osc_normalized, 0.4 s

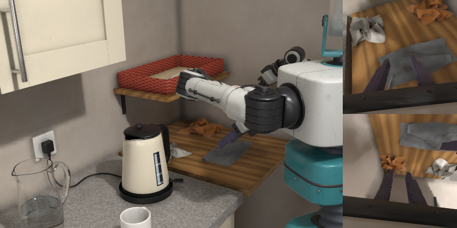R 603 -43 201, 59 37 -72, -53 85 0, 31. L 514 100 74, 65 29 -70, 41 -91 0, 54. Base. Camera -736 741 672, 90 -30 -33, -33 -94 -4

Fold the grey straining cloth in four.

[0.035, 0.002, 0.253, 0.103, -0.166, -0.026, 0.51, 0.172, -0.088, -0.074, 0.122, -0.210, 0.137, 0.09, 0.000, 0.000, 0.000]
